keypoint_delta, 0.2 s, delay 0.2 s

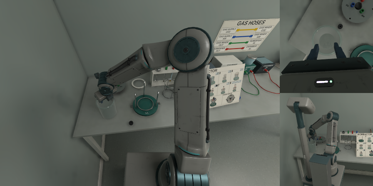R -210 545 446, -29 91 30, 71 -1 70, 48. Base. Camera 734, 0 74 67, 100 0 0

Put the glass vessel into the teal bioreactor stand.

R475576525501501498499500500 B500500500
